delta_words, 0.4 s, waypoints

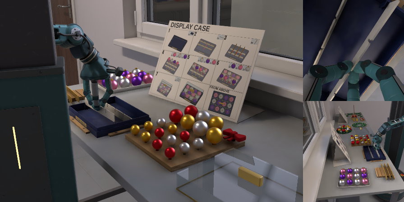R -184 396 1101, 1 100 -4, -85 -1 -53, 0, tips 0 -9 152, 5 3 151, -5 3 152. Base. Camera 449, -1 33 94, 100 3 0

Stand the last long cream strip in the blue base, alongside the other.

R right 1 down 11 near 1 tipaway 3 tipleft 1 open 45t500532477i466480464m536479462
